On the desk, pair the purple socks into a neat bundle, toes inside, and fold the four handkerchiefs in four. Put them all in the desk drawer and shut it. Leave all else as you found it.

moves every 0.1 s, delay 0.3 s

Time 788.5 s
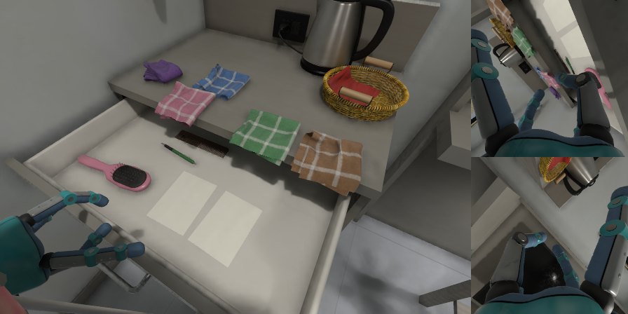C549 R596533291526526593507403525018t500484623i596500609m500516623r404500608e594534171 L452573287551546573494586450028t500521623i596500608m500479623r408500612e392508199 E531549

L528500520502502500500
L528500520502501500500
L527501520502501499500
L526501520
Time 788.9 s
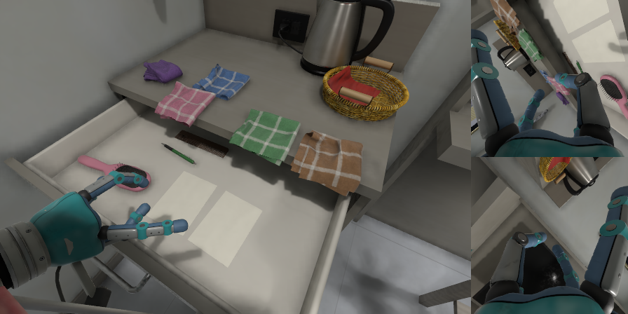C549 R596533291526526593507403525018t500484623i596500609m500516623r404500608e594534171 L466574296554543573493588453028t500521623i596500608m500479623r408500612e400519204 E531549

L524502520501501500500
L524504520
L524506519501500499500
L524508520
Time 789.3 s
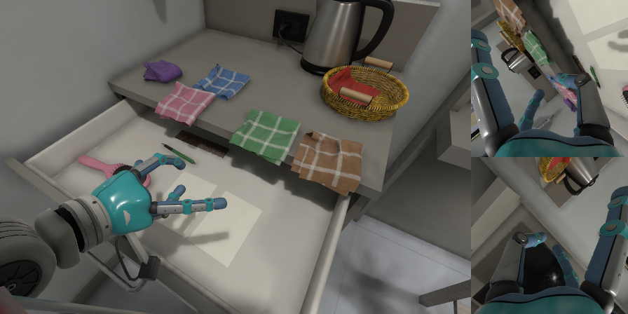C549 R596533291526526593507403525018t500484623i596500609m500516623r404500608e594534172 L478574305555540573493589456028t500521623i596500608m500479623r408500612e409528210 E531549

L523509520
L521510518501500499500
L519509517
L516507514
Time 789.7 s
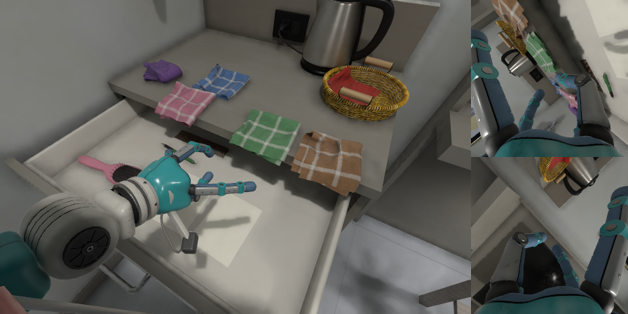C549 R596533291526526593507403525018t500484623i596500609m500516623r404500608e594534171 L489577314556539573494590457028t500521623i596500608m500479623r408500612e419535218 E531549

L511505510
L506503505
hold
L500499500
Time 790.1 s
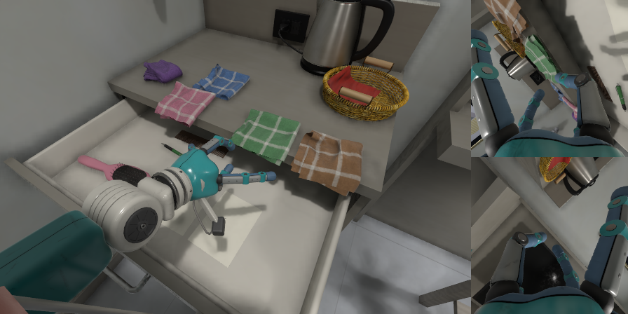C549 R596533291526526593507403525018t500484623i596500609m500516623r404500608e594534171 L497581322556538574495591458028t500521623i596500608m500479623r408500612e427540225 E531549

hold
hold
L501501501502500499500
L503503503504499498500
L505505505505498498500
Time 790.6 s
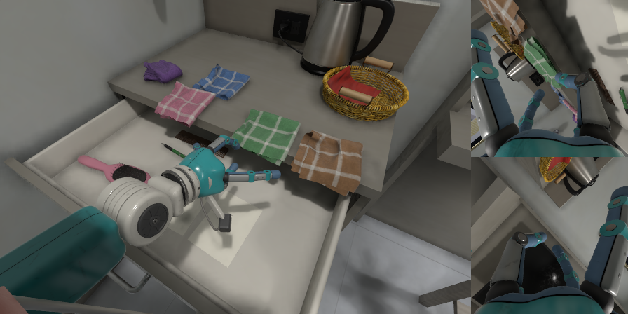C549 R596533291526526593507403525018t500484623i596500609m500516623r404500608e594534171 L499583323556538574495591458028t500521623i596500608m500479623r408500612e429541227 E531549

L506506506506498497500
L507508506507498496500
L507509507508498496500
L507508507508498496500
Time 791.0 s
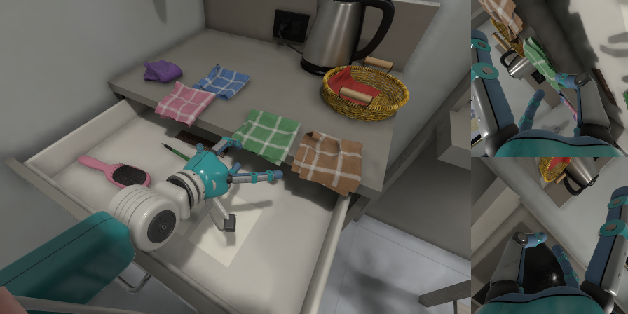C549 R596533291526526593507403525018t500484623i596500609m500516623r404500608e594534171 L500584325556533576497593462028t500521623i596500608m500479623r408500612e430541228 E531549

L506508507507498497500
L505506505505499498500
L504503503504499498500
hold
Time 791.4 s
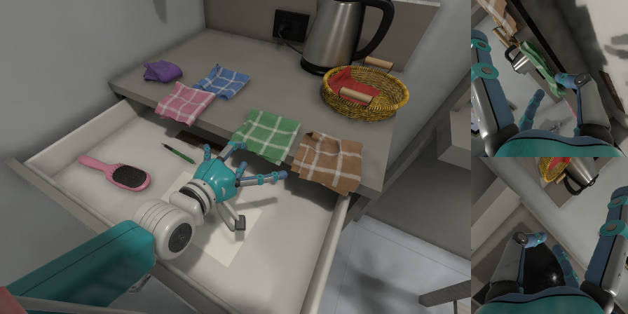C549 R596533291526526593507403525018t500484623i596500609m500516623r404500608e594534171 L504588328555519582505597475028t500521623i596500608m500479623r408500612e434543234 E531549

L500500500
hold
hold
hold
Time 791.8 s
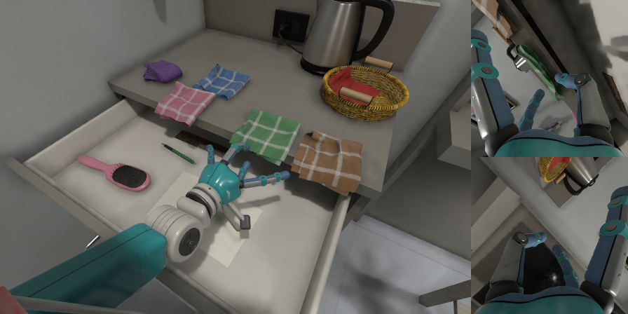C549 R596533291526526593507403525018t500484623i596500609m500516623r404500608e594534171 L505590330554514583507598480028t500521623i596500608m500479623r408500612e437544237 E531549

L501499501
L502499503
L502498504
L502498504
L503499504
L503499504
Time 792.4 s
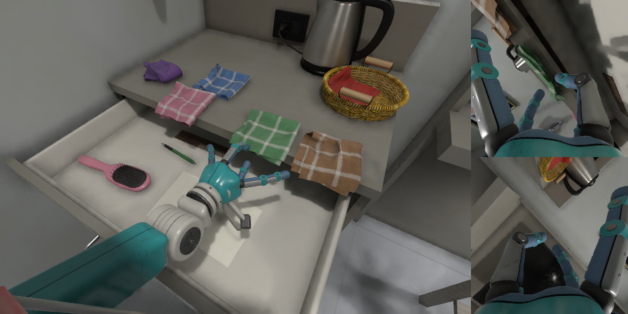C549 R596533291526526593507403525018t500484623i596500609m500516623r404500608e594534171 L505590330554514583507598480028t500521623i596500608m500479623r408500612e438544238 E531549

L503499505
L503498505
L503498504
L503499504
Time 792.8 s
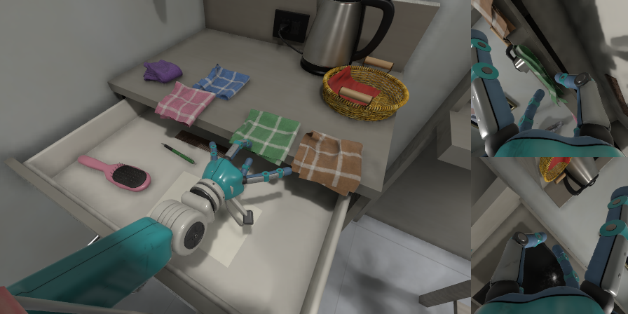C549 R596533291526526593507403525018t500484623i596500609m500516623r404500608e594534171 L506590332554514583507598479028t500521623i596500608m500479623r408500612e439544240 E531549

L503499505
L503498505
L502499504
L502499503
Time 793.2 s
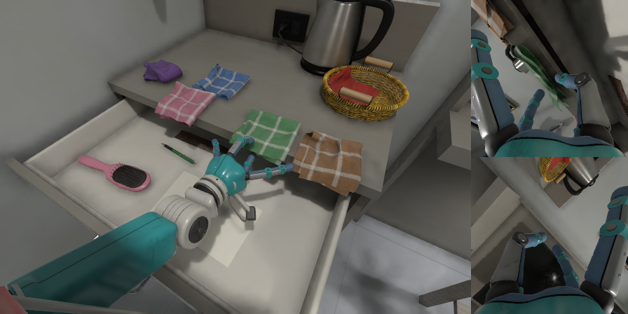C549 R596533291526526593507403525018t500484623i596500609m500516623r404500608e594534171 L508590334554514583507598479028t500521623i596500608m500479623r408500612e440544242 E531549

L501498503
hold
hold
hold
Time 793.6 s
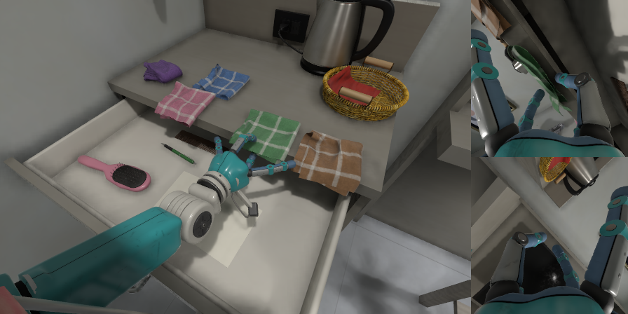C549 R596533291526526593507403525018t500484623i596500609m500516623r404500608e594534171 L509590336554514583507598479028t500521623i596500608m500479623r408500612e441544244 E531549

Lt500495500m500505500r496500496
L500498499
L500497499499501500500t500495500m500505500
L500497500t500495500m500505500
L499497500t500495500m500505500
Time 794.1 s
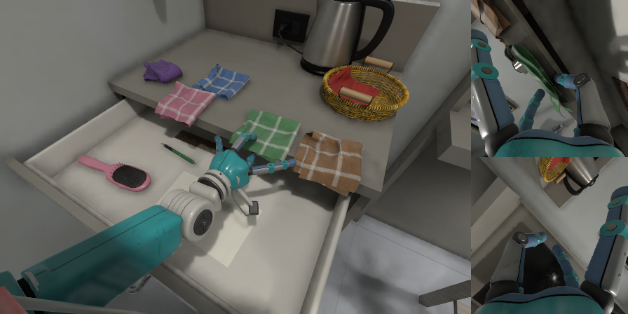C549 R596533291526526593507403525018t500484623i596500609m500516623r404500608e594534171 L509589337554514583507598479024t500519623i596500608m500481623r408500612e441544244 E531549

L500497500t500495500m500506500
L500497499t500495500m500506500
L500497500t500495500m500506500
L500498500t500495500m500506499
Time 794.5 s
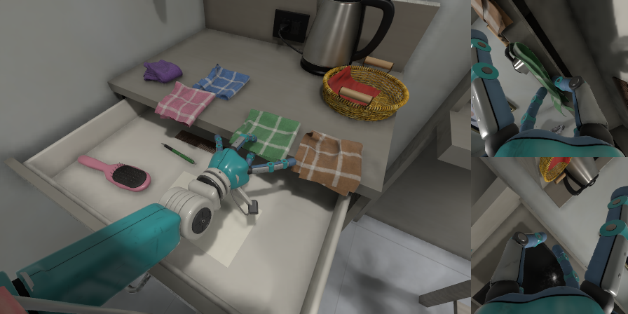C549 R596533291526526593507403525018t500484623i596500609m500516623r404500608e594534171 L509589337555514582507597478012t500512623i596500608m500487624r408500612e441544244 E531549

Lt500495500m500506499
Lt500495500m500508501
Lt500494499m500509501
Lt500493499m500503498
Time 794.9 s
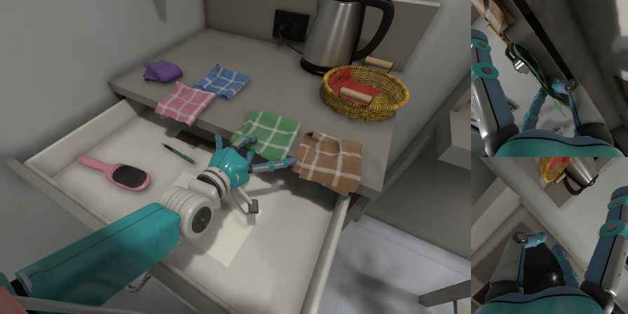C549 R596533291526526593507403525018t500484623i596500609m500516623r404500608e594534171 L509588337555514582507597479003t500507624i596500608m500491624r408500612e440544243 E531549

Lt500495497m500513494
Lt500490494i498500502m500524489r498500498
Lt500486490i496500504m500532484r501500501
Lt500485490i495500504m500534482r503500503
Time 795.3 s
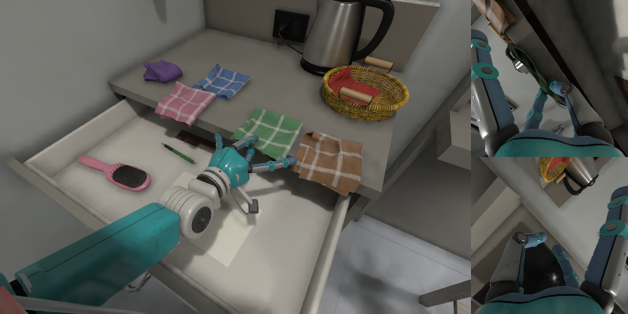C549 R596533291526526593507403525018t500484623i596500609m500516623r404500608e594534171 L509588337555514582507597479001t500503625i596500608m500489628r408500612e440544243 E531549

Li495500504m500533481r504500503
Li495500504m500533481r504500503
Li495500504r504500503
Li494500504
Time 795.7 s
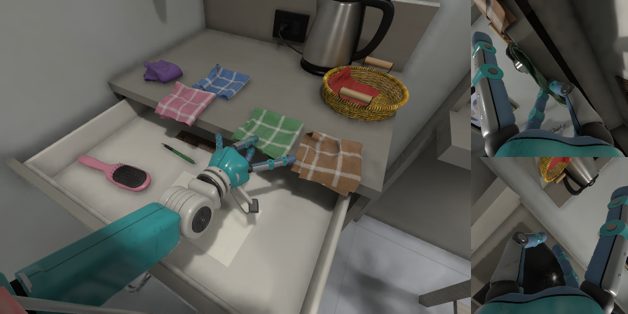C549 R596533291526526593507403525018t500484623i596500609m500516623r404500608e594534172 L509587337555514583507598479000t500504624i592500612m500492628r410500614e441544243 E531549

Li494500504
Li495500503e495501505
Li495500503e490502508
Li495500503e489502509
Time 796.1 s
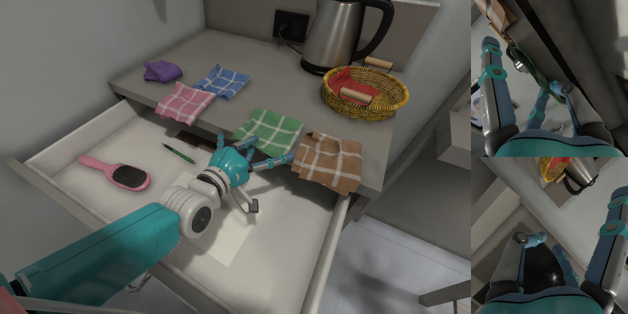C549 R596533291526526593507403525018t500484623i596500609m500516623r404500608e594534172 L509587337555514583507598479000t500504624i587500616m500492628r414500617e440544243 E531549

Le490502509
Le490501510
Le489501511
Le488501513
